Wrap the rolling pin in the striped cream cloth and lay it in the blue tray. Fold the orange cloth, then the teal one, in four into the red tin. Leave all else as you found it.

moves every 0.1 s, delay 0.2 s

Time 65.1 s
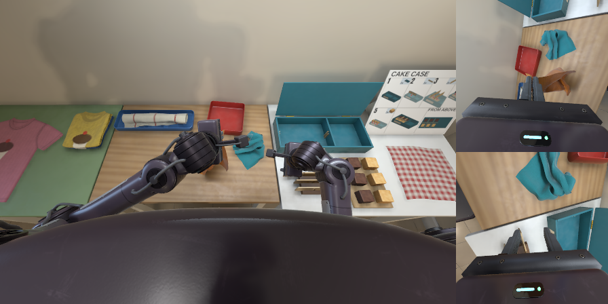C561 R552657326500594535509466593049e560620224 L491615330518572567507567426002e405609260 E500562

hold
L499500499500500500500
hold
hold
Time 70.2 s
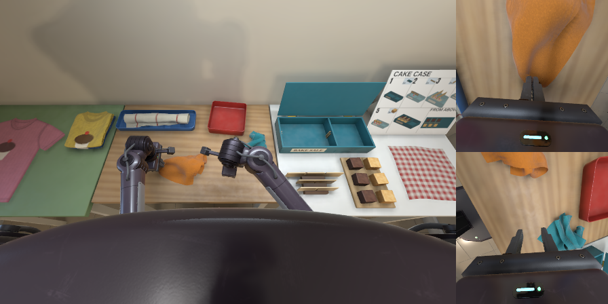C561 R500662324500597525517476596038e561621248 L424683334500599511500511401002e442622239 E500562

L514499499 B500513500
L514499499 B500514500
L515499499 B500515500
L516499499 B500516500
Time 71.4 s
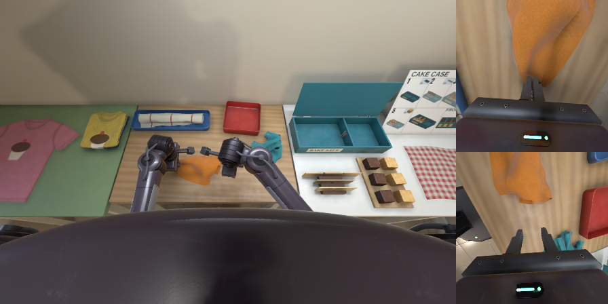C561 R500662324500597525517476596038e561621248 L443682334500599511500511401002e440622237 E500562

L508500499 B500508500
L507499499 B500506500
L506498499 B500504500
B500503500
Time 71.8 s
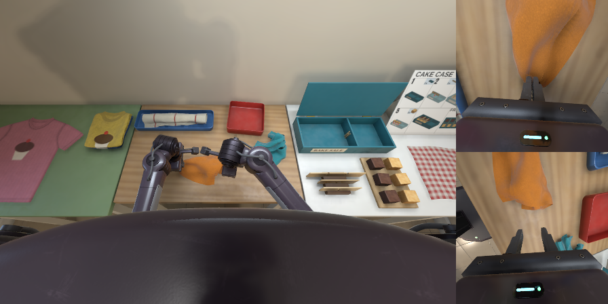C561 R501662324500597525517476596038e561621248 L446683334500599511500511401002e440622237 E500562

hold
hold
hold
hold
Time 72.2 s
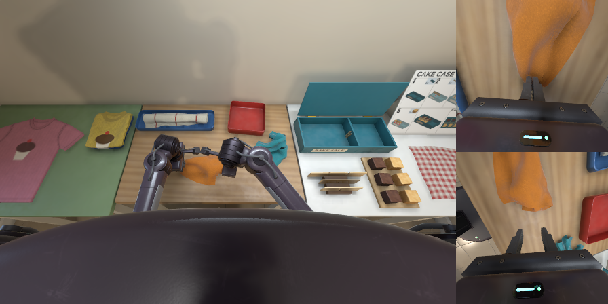C561 R500662324500597525517476596038e561621248 L447682334500599511500511401002e440622237 E500562

hold
hold
Le494500505
Le491500508
Le493500508
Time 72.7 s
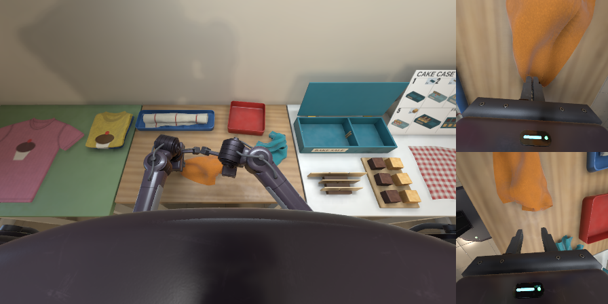C561 R500662324500597525517476596038e561621248 L447682334500599511500511401002e438622238 E500562

Le494500509
Le493499510
Le492499510
Le491499512
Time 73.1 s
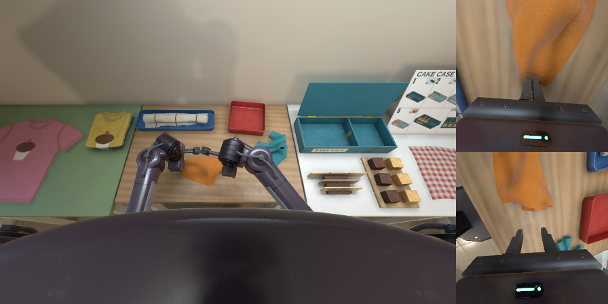C561 R500662324500597525517476596038e561621248 L447682334500599511500511401002e435621241 E500562

Le490498513
Le488498513
Le486497514
Le484496515
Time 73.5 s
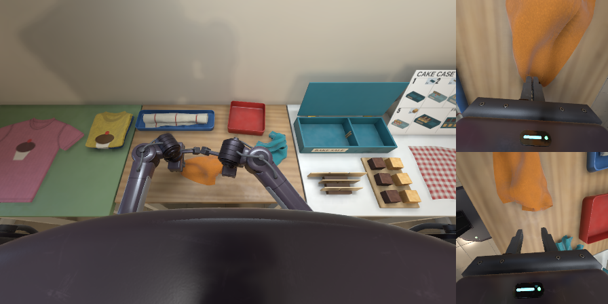C561 R500662324500597525517476596038e561621248 L447682334500599511500511401002e429621246 E500562

Le482494515
Le480493516
Le478491517
Le476489517
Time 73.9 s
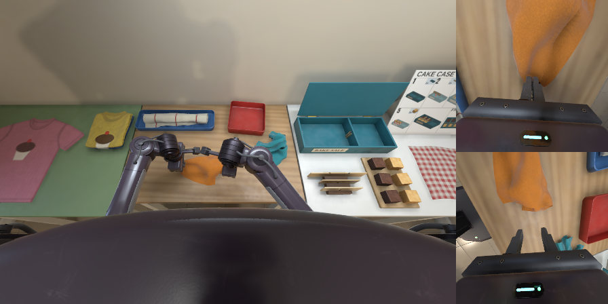C561 R500662324500597525517476596038e561621248 L447682333500599511500511401002e421618251 E500562

Le476487518
Le476485518
Le477484519
Le478483519
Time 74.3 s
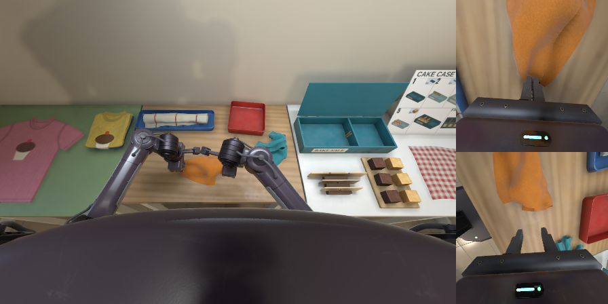C561 R500662324500597525517476596038e561621248 L447682333500599511500511401002e410613258 E500562

Le480482519
Le483481519
Le485480519
Le486479519
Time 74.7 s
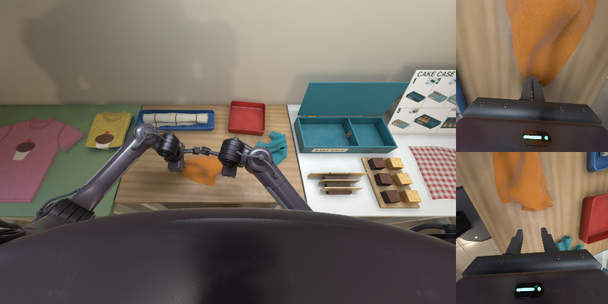C561 R501662324500597525517476596038e561621248 L447682333500599511500511401002e401604266 E500562

L500499499499500496500e487483512
L497499498498501490500e487489500
L495499498497501486500
L495499498497501484500
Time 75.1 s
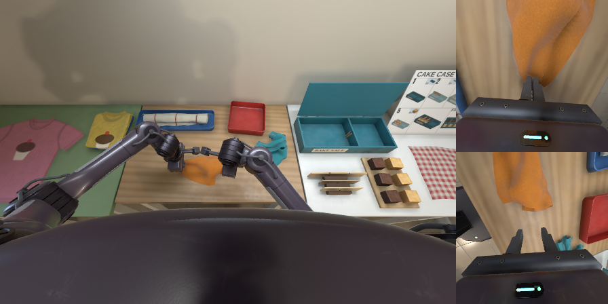C561 R500662324500597525517476596038e561621248 L446682333505599510500510401002e394597270 E500562

L495498499497501484500
L494498498497501484500
L495498499498500485500
L495498499498500486500
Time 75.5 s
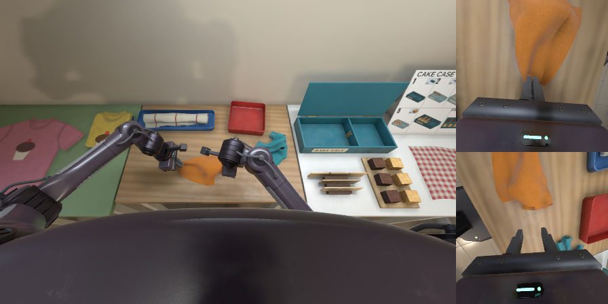C561 R501662324500597525517476596038e561621248 L444682333528596505501505400002e390595266 E500562

L497498498498501489500
hold
hold
hold
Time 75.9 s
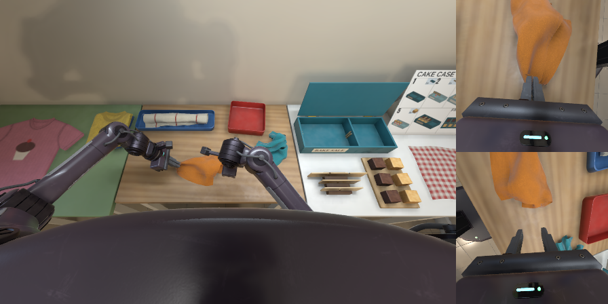C561 R501662324500597525517476596038e562621248 L442682333546589502500502400002e389594265 E500562

hold
hold
L501499498
hold
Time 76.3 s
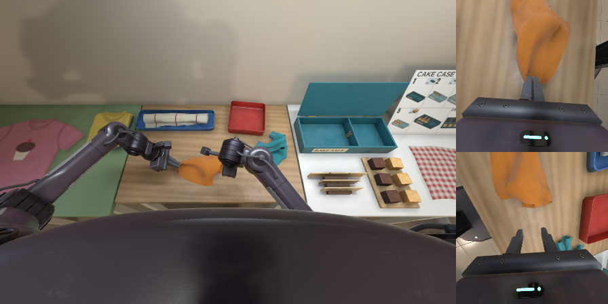C561 R501662324500597525517476596038e561621248 L442682333545589502500502400002e389594265 E500562

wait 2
L501500499500500500536
hold
L501499499
hold
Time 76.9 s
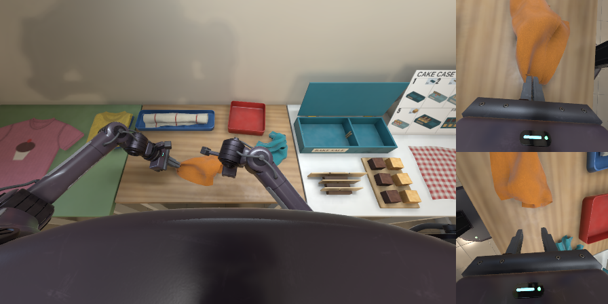C561 R501662324500597525517476596038e561621248 L442682332545589502500502400002e389594265 E500562

hold
hold
hold
hold
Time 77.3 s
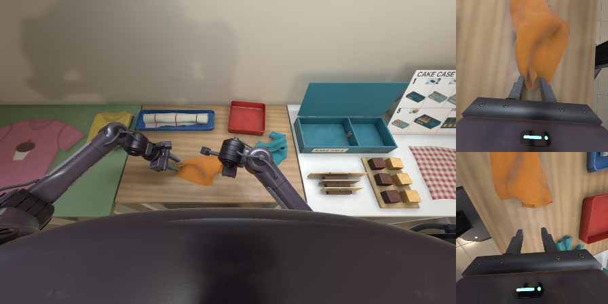C561 R501662324500597525517476596038e561621248 L442682332545589502500502400038e389594265 E500562

L495495499
L484487499
R497502498499500500500 L480482498501501503500
R490505496498499500500 L485484496503504507500
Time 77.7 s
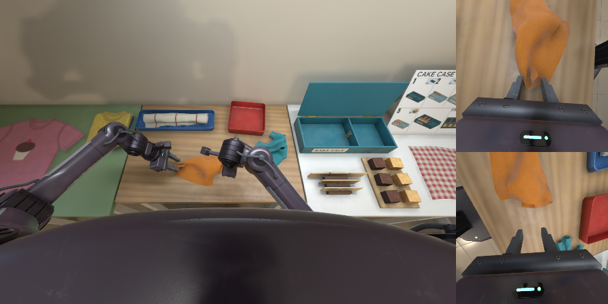C561 R501662324500597525517476596038e561621248 L440680332545589502500502400038e387592264 E500562

R486508495497498500500 L493489495504507511500
R484510495497498500500 L501493495505508513500
R483510495496499500500 L505496496506509514500
R483510494496499500500 L506497495506509514500
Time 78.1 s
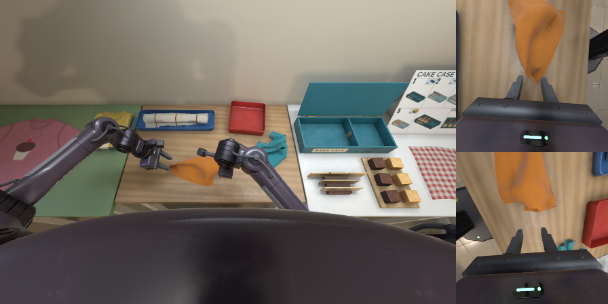C561 R496665323500598521515479597038e558621251 L435675331534594503493506400038e384589263 E500562

R483510494496498500500 L506497495505508514500
R483510494496498500500 L505496495505508514500
R483510494497498500500 L505496496505508513500
R484509495497498500500 L506496496505508512500
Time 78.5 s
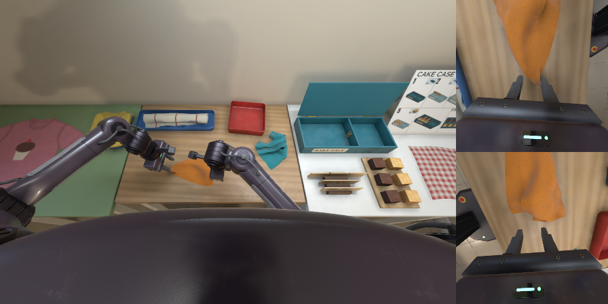C561 R488670321500599515512485598038e552621253 L436673329514599508478511403038e385589265 E500562

R489506496497499500500 L505497497504506509500
R496503497
L501499499
R501499499
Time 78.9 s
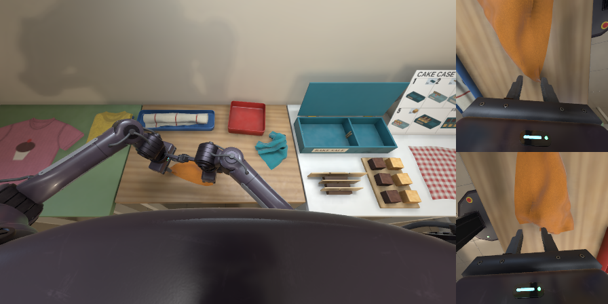C561 R482673319500599510510490599038e548620255 L438672328500599514466513407038e386590267 E500562

hold
hold
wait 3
R502505504498498500497 L502507500498495500497
R503512510496497500500 L503514501495490500500
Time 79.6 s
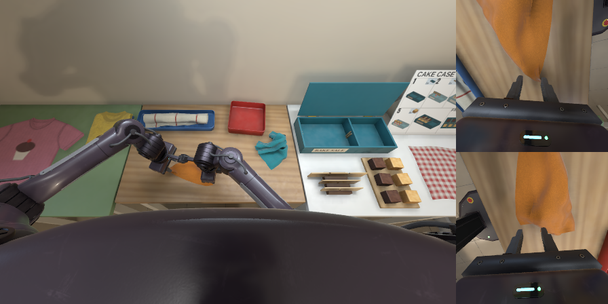C561 R482673319500599510510490599038e548620255 L438672329500599514466513407038e386590267 E500562

R502514514496496500500 L504516502493487499500
R501514514496496500500 L504516503493487499500
R502515513496496500500 L504516502495488500500
R502516510496497500500 L503517500496490500500
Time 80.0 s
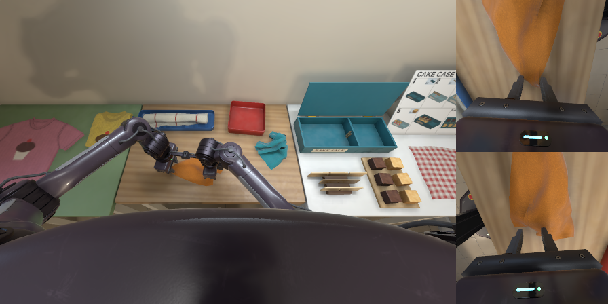C561 R482679324500600504505496600035e544619260 L439679330500600505484504401035e393595271 E500562

R502516505 L502517499497494500500
R501514501 L501515499
R502509499 L501508499
L501502499
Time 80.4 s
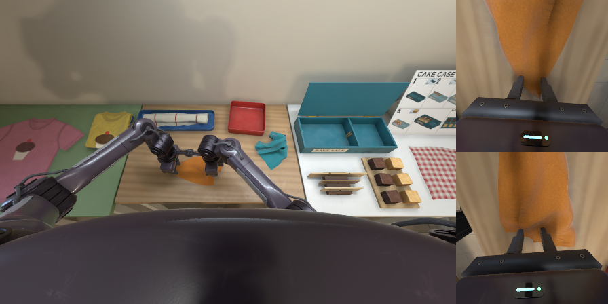C561 R482687327500600500502500600035e543617265 L440687330500600500493500400035e397598273 E500562

hold
hold
hold
Re500498506
R501502499e500496511
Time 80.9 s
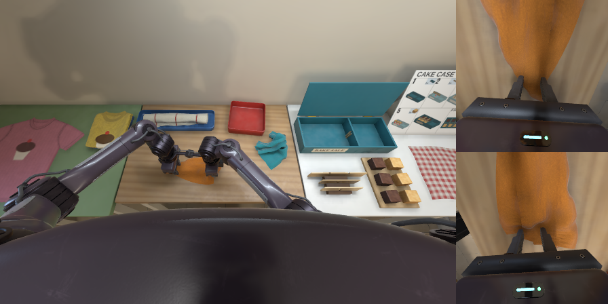C561 R482687328500600501502499600035e543617265 L440687331500600500493500400035e397598273 E500562

Re501495514
Re501494515
Re502493516
R502501499499499500490 L501501499500500500490
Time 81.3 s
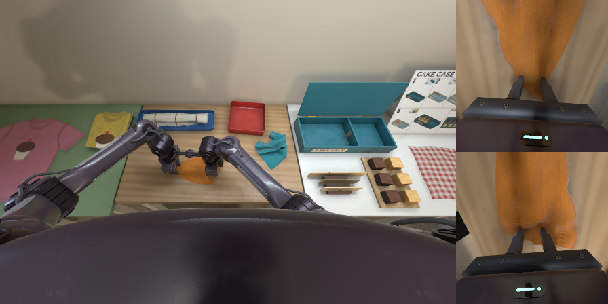C561 R482687328500600501502499600034e543615270 L440687331499600500493500400035e397598273 E500562

R503500499499499500490e501497507 L500501499500500500490
R503500498499500501490 L500500499501500500490
hold
hold
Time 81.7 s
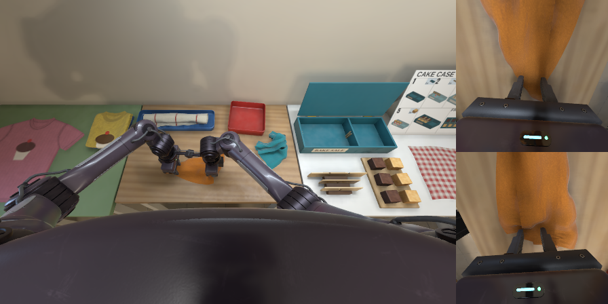C561 R482687328500600500501500600035e544614273 L440687330500600500493500400035e397598273 E500562

R501500498500500499490 L501500499500500500490
R501500498500500499490 L501500499500500500490
R501500499500500500491 L500500500500500500492
R501500499500500500493 L500500500501500500492
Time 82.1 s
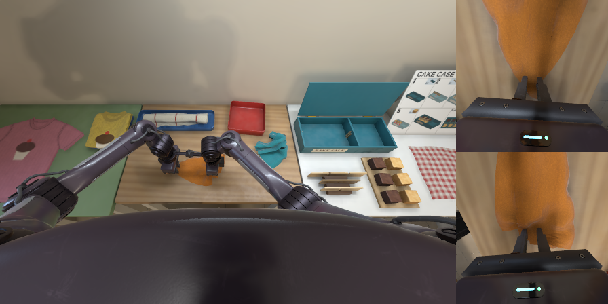C561 R482687328500600500501500600015e544614273 L440687330500600500493500400016e397598273 E500562

R501500499500500500495 L501500499501500500492
hold
L500501499500500500495
hold
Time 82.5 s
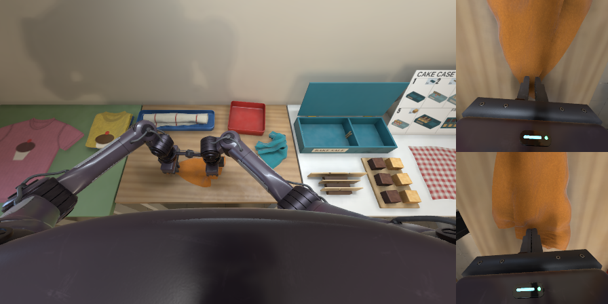C561 R483687328500600500501500600000e544614273 L440687330500600500493500400006e397598273 E500562

hold
hold
hold
R501498499 L501498499
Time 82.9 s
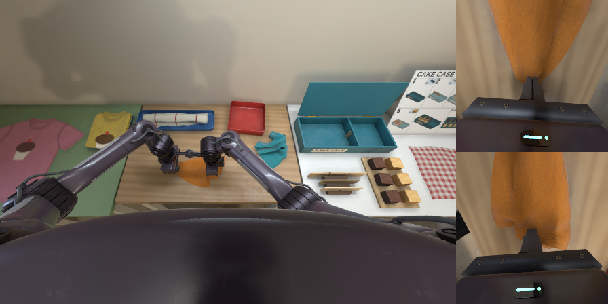C561 R482687328500600500501500600000e544614273 L440687330500600500493500400001e397598273 E500562

R500492499 L501492499
R499488499 L501487500
R500486498 L501485499
R501489498 L501489498
L501494499
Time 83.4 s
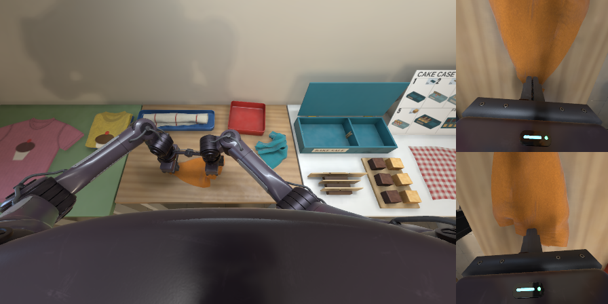C561 R482683327500600500501500600000e543614271 L440684330500600500493500400001e396597272 E500562

hold
hold
R501499500
R501499499500500500537
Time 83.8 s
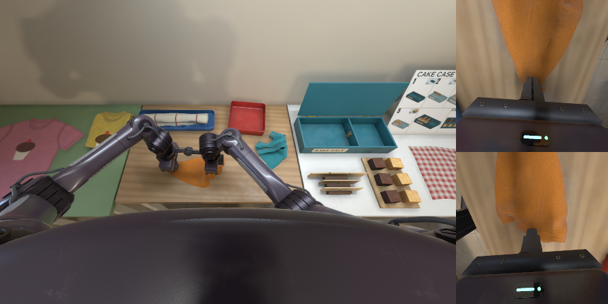C561 R482682327500600500501500600000e542615271 L440682330500600500493500400001e396596273 E500562

hold
hold
hold
hold
